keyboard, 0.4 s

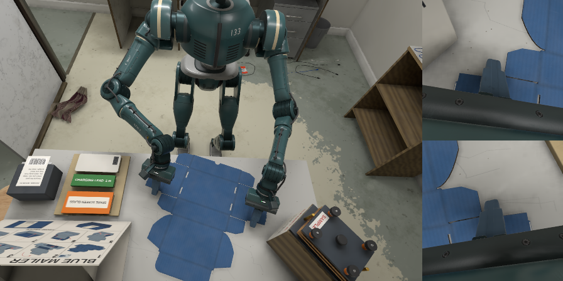R -124 863 295, -15 87 -47, -96 -1 29, 0. L 241 863 188, -20 75 -63, -96 0 29, 0. Base. Camera 1687, 9 85 52, 99 -10 0

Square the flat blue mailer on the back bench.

R> d3 f5 w11 q1 L> d4 f6 w16 q1
